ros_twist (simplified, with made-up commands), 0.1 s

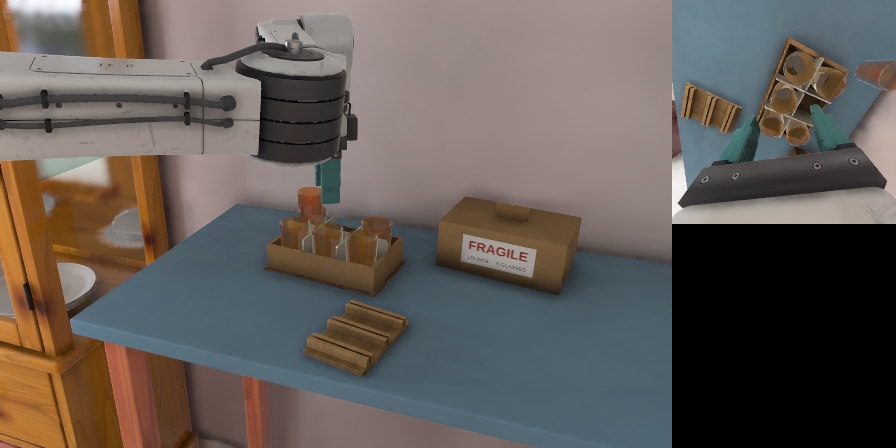R 907 -149 156, 1 0 -100, 83 55 0, 72. Base. Camera 136 -533 461, 83 40 -39, 43 -90 0

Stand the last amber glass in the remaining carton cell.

twist: {linear: {x: 0.000, y: 0.000, z: 0.000}, angular: {x: 0.00, y: 0.00, z: 0.00}}
gripper: {position: 0.072}
cmd_vel: {linear: {x: 0.043, y: -0.042}, angular: {z: 0.00}}
